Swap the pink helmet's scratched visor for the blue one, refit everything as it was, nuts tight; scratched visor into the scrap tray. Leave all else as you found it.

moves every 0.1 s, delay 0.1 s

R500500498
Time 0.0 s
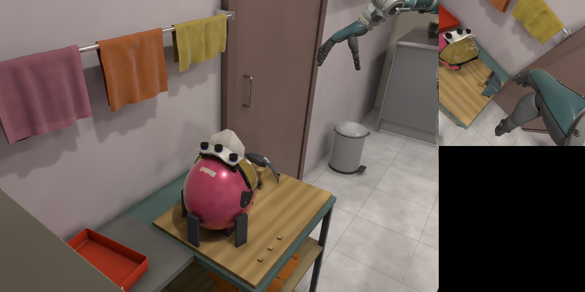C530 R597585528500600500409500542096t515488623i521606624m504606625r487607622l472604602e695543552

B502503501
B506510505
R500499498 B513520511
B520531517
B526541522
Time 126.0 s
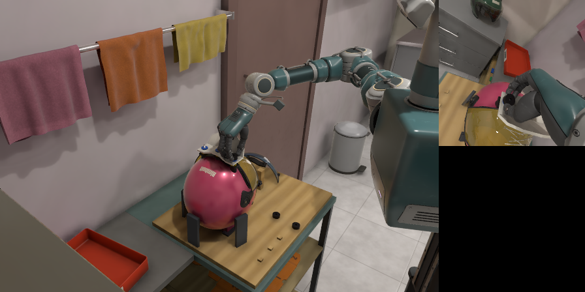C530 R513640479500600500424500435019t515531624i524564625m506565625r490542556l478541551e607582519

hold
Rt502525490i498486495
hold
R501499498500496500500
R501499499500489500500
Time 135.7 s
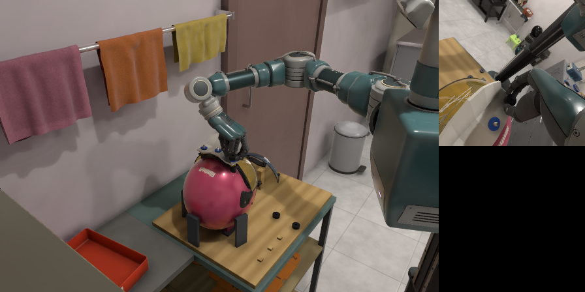C530 R512640480501600500591499460020t514530624i524564625m506567625r490543556l478542551e562583511

R501496499t500500499i501500500m499500500
R501496498500502500500t500499500i500501500m500501500
R501497498500505500500t500498500i500502500m500501500
R501498498500522500500t500498500i499502500m500502500
R502499499500542500500t500497500i500504500m500503500
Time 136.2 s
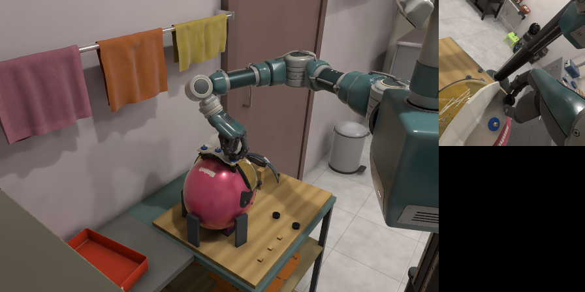C530 R511639479500600500589500454025t514528624i524567625m506569626r490543556l478542551e563583511

R503500499499554500500t500497500m500502500
R503500499499557501500m500500499e542500515
R502499498500557501500t500498500m500499500r500499502l500499501
R502499498500557500500t501498500r500498504l500499504
R502499497499557500500r500497505l500499503
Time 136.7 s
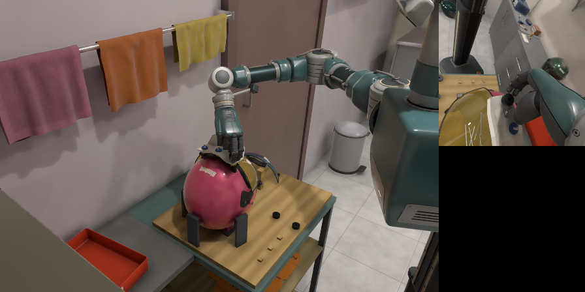C530 R512639479500600501514501401030t514525624i524570625m506570625r490543557l478541552e581583517

R501499498499556501500t501499501r500499506l501499505
R501499498499553501500l500500503
R502500498500550501500r500501503l500500503
R502500497500546501500r500500502
R501499497500543501500
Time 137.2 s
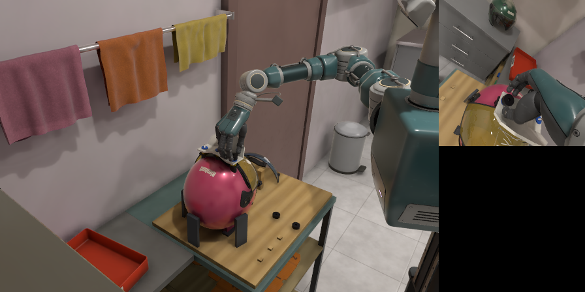C530 R513639479501600501428501430032t515524625i524570625m506570626r490541564l478540557e604582520

R500499497499541500500r500499501l501500501
R501500497499541500500r500499501
R501500497500541500500
R500500498500541500500r500500501l500499501
R499499498500544500500
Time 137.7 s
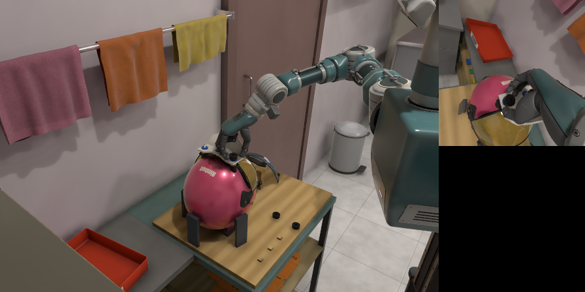C530 R513639479501600500400501496032t515524625i524570625m506570626r490540566l479540559e609581519

R499499499500547500500e468502502
R499499499500551500500
R499499499500555500500
R500500498500557500500e438506491
R499500498500557499500
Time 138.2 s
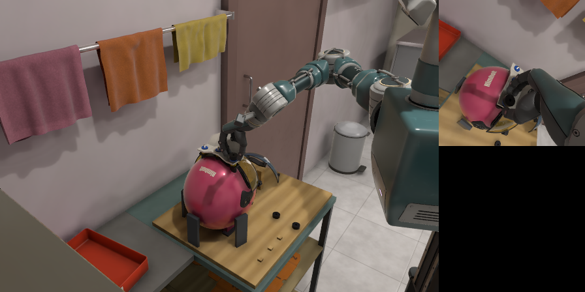C530 R512639478500600499433500574032t515524625i524570625m506570626r490540566l478539559e591583519

R500499499501543499500
R501499499501522499500
hold
hold
hold
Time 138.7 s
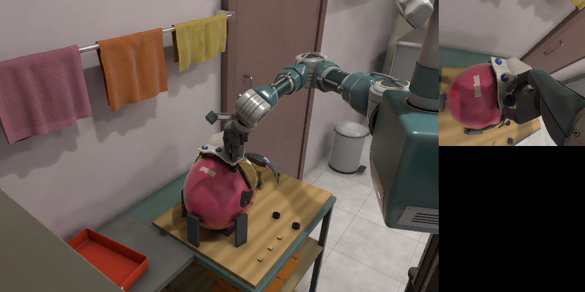C530 R512639479499600500476500597032t515524625i524570625m506570626r490540566l478539559e573585515

hold
R500502498500499499500t500504500i500497500m501496500
R501503498t500506500i500495500m501495500
R501502498500498500500m500495500
R501501498t500504499i499499500m500498499
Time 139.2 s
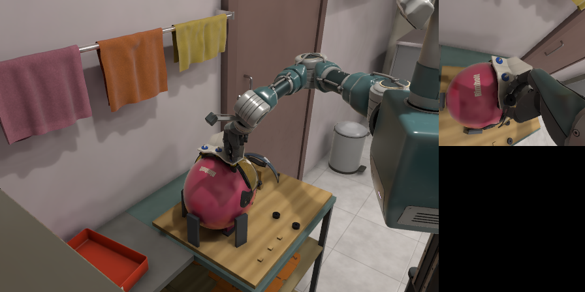C530 R512640479501600500475500597024t515528625i524566625m507567626r490540566l478539559e572585515

R501500498500498500500t501509497i499498499m500495498r500500497l500500498
R501500498500495500500t501512496i499496498m500494497l501500497
R501500499500477500500t501512496m499493497r500500497
R502500499500457500500r500500497l501501497
R503499500500445501500t501515495i499495499m500492497r500500497e564491513
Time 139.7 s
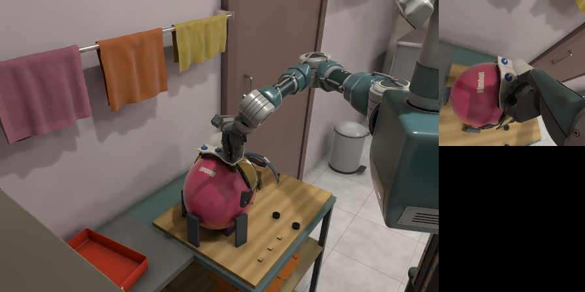C530 R511640478501600500454501589019t516531624i523564624m506566624r490540563l479539557e576585516

R503499500500443501500t501520493i499493498m500489496r500500497l500500498
R502499499500446501500t501524491i499490497m500487495r500500497l500500498
R501499499500449501500l500500498
R501499500500453501500i499490497m500486495r500501498l500501498
R501499500500456501500t500522492i499491498m499487496r500501498l500501498
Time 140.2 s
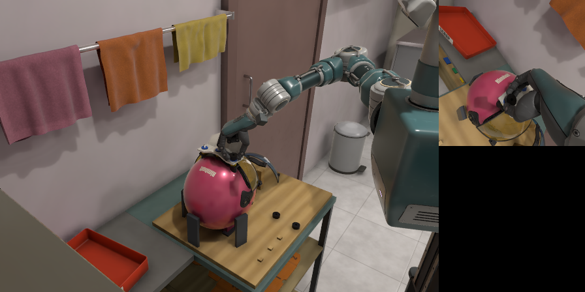C530 R513640478501600500401501515018t516532623i523563624m506566624r490540559l479540553e604582520

R500499500500459501500t499520493i499493498m499488496
R500499500500460501500t499518494i499494498m499490496r499501499l500501499
R499499501500460501500t499515496i499496499m500492498
R499499501499458500500t498512496i499497499m500493498r500501499
R499500500500455500500t498511497r500502499
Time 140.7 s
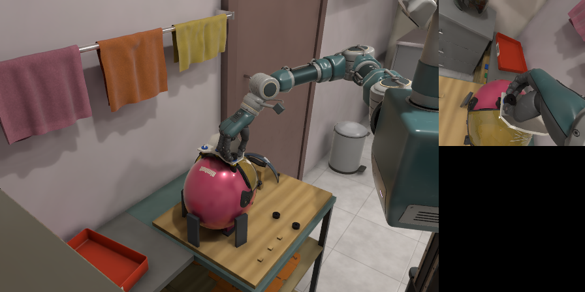C530 R513640479500600501416501445019t516531624i523564624m506565625r490541557l478542551e609581519

R498500500500452500500t497508497i500498499m500495498
R498500500500449500500i500498500e460502500
R498500500500445500500t497509497m500494498
R498499499500443500500t498513496i499495499m500492497
R498500499500443499500t498516495i499493498m500491497e448502491
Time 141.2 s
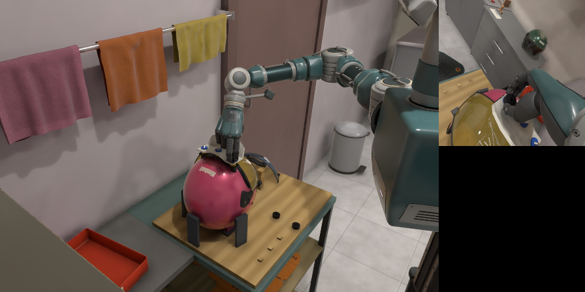C530 R513640479499600500490500401019t516531623i524564625m506566625r490543556l478542551e593582519

R498500499501443499500t498515495i499494498
R498499499501442499500i499494498m500490496
R499499499501442499500t498514496
R499500499501444499500e462498484
R500499499501461500500
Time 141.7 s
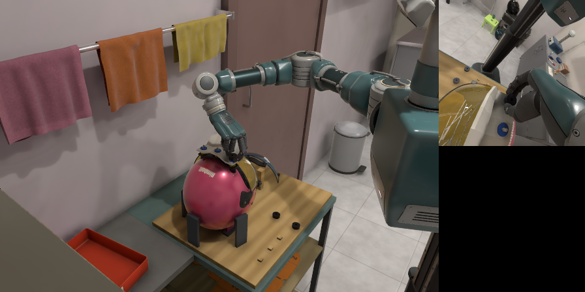C530 R512640479500600499579500438019t514532623i523563624m506566625r490543556l478542551e568584513

R500499499501482500500
Rt501514496i499496499m500490497
Rt501513496
hold
Rt501512497m499490497
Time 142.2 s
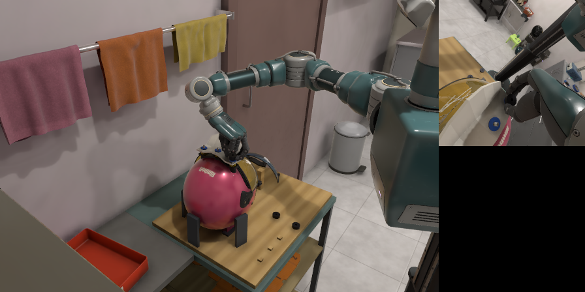C530 R512640480500600500592500460019t514531624i523563624m507567625r490543556l478542551e562583511

Rt501511497m499491497
Ri500496499
R501499499t501507498i500498499m500494498
R501497499500501500500t500502500i500499500m500498500
R501496499500502500500t500499500i500501500m500501500
R501496498500503500500t500499500i500501500m500501500
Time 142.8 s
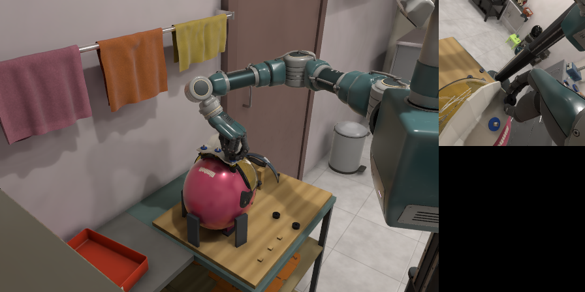C530 R512640480500600500591500459021t514530624i524564625m506567626r490543556l478542551e562583511

R501497498500509500500t500498500i500502500m500502500
R502499498500528500500t500498500i499503500
R502500499500546500500t500497500i499503500m500503500
R503500499500555500500i499502500m500501500e538501515
R502499499500557500500i500501500
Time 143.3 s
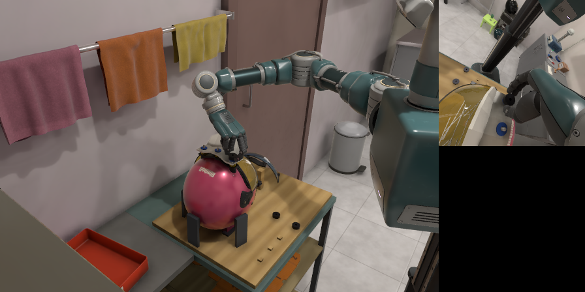C530 R512639479500600500563500423028t514527624i523568625m506571626r490543556l478542551e568583513

R502499498499557500500t500498500m500500499r500499502l500499501
R502499498499557501500t501498500r500498504l500499504
R502499497500557501500t501498500r500499503l500499503
R502499497500556501500t501498500i501501500r500497504l501498503
R501499497499552501500r500499505l501498503
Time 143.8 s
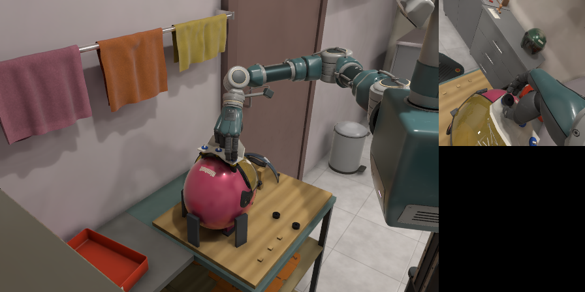C530 R512639479501600501468501405031t514524624i523569625m506571625r490541559l478540554e592583519

R501499498499548501500l501499503
R501500498500545500500r500501503
R501500497500543500500r500500502l500500502
R501500497500541500500r500500502
R501499498500540500500l500500502
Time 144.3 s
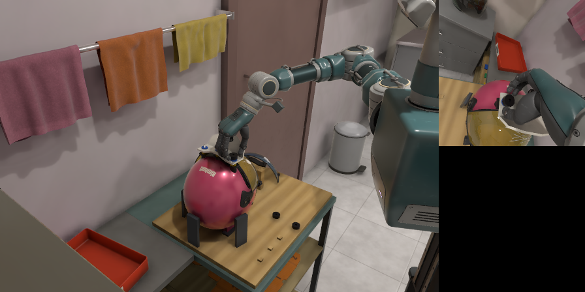C530 R513639479501600500409501458032t515523624i524570625m506571625r490540565l479539558e608581519

R500500498500540500500
R500500498500542501500
R499500498500545501500e476501502
R499499498500549500500
R499498498500552500500e451502499
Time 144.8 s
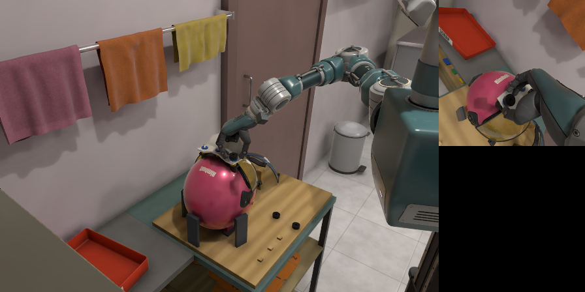C530 R512639479500600500405500531032t515523624i524570625m506571625r490540566l478539560e604582520

R499500499500555500500
R499499499500557500500
R500499499500555499500
R501499498501537499500e462504489
R502500498501516499500
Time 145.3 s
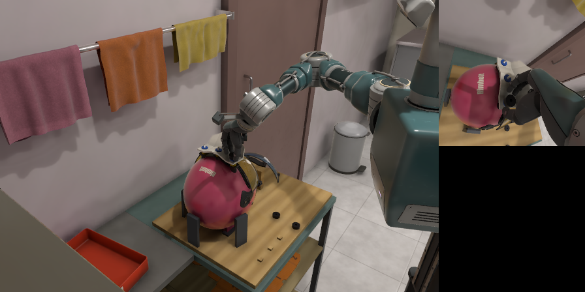C530 R511639478499600500469500595032t515523624i524570625m506571625r490540566l478539560e577584516

R503499499500504499500
hold
hold
R499502498t500501500m500498500
R500504498500499500500t500504500i500497500m500496500
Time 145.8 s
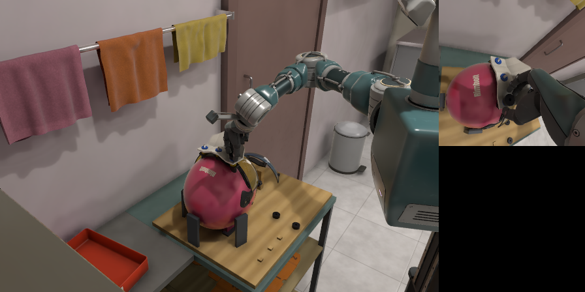C530 R512639479500600500476500597032t515523624i524570625m506571625r490540566l478539560e573585515

R501504499500498500500m500496500
R502501499500498500500t500504500m500496500
R501499499500498500500t500503500i500497500m500501500
R501499498500495500500t500499500i500502501m499500500
R501500498500477500500t501508498i499498500m500495499r500500499l501501499
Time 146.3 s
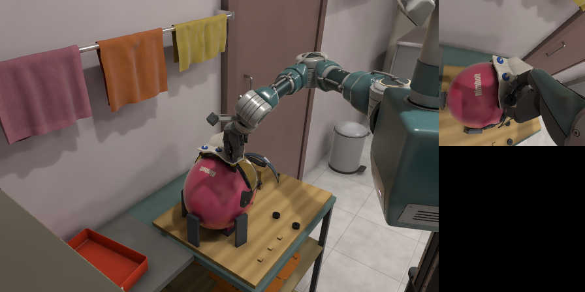C530 R512640479500600500473500596024t515529624i524566625m506568625r490540566l478539560e573585515

R502500499500457500500t502522492i498490497m500487495r500500497l501500497
R503499500501445500500t504533485i498483494m499482492l501500497
R503498500501443501500t503530487i499488496m499484493r500500497
R502498500500446501500t501527489r500500497l501500497
R501498500500449501500t500524491i498490497m500486495r500500497
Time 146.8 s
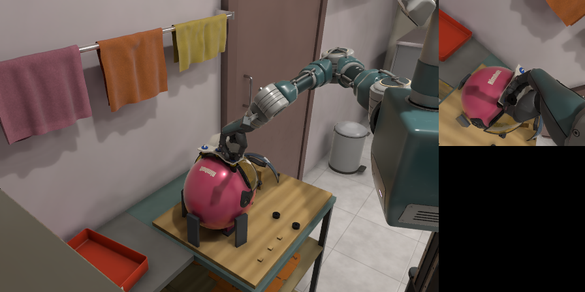C530 R512641478501600500412501548017t518533623i524563624m506566624r490540563l479539557e594583519

R501498500500452501500t499521492i498491497m500488495r500500497l500500498
R501498500500456501500t498518494i499493498m500490497r500500497l500500498
R500499501499459501500t498513496i500495499m500492497l500501498
R500498501499460501500t498511497i500497500m500493498r500501498l500501498
R499498501500460501500t498510497i499498499
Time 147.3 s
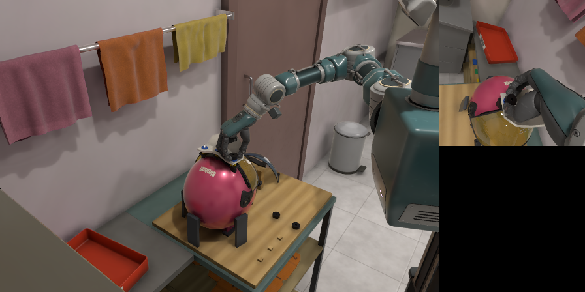C530 R513640479501600500404501471018t517531623i524563625m506566625r490540558l479540553e609581519

R499499500500459501500t497509497i499498499m500493498r499501499l500501499
R499499500500455501500t497508498m500494498r499501499
R499499500500452500500t497509498l500501499
R498499500500448500500t497512496i500496499m500492497r500501499l500501499
R497498500500445500500r500501499e452500498
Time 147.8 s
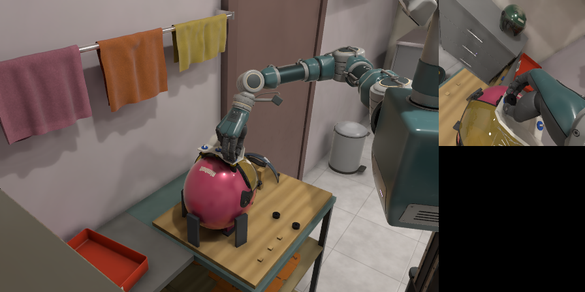C530 R513640479500600501452501412019t516531624i523564624m506566625r490542557l478541551e601582520

R497499499500443500500m500491497r500502499
R497498500500443500500i499495499
R499499499500443499500t498513497m499490497
R499499499501443499500e451501485
R499499499501442500500t498511497
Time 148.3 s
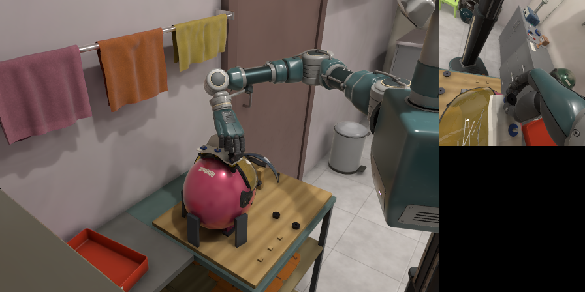C530 R512640480500600500548500412018t516532624i524564625m506567626r490543556l478542551e577583516

R499499499501444500500t498509497i499496499m500491497
R500499499501461499500t498505498i500498499m500493497e475497489
R501499499501482499500t498504499i500499500m500494498
R501499499l500500501
Rt499508498i500498500m500492498
